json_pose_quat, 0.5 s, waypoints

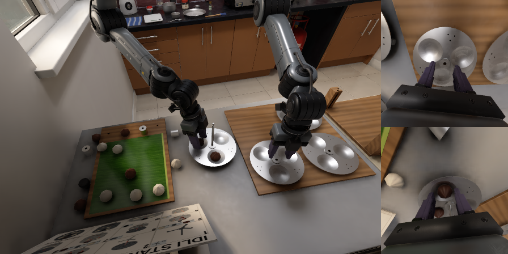R 337 -55 45, 13 17 -98, -79 61 0, 47. L 470 186 64, 0 0 -100, 29 96 0, 45. Base. Camera 755 -148 587, -67 10 -74, 20 98 -5
{"right": {"position": [0.337, -0.055, 0.045], "rotation": [0.096, -0.440, 0.891, 0.049], "gripper": 0.047}, "left": {"position": [0.470, 0.186, 0.064], "rotation": [0.000, 0.145, 0.989, -0.001], "gripper": 0.045}, "base": [0.000, 0.000, 0.000]}

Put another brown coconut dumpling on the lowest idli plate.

{"right": {"position": [0.337, -0.056, 0.073]}}
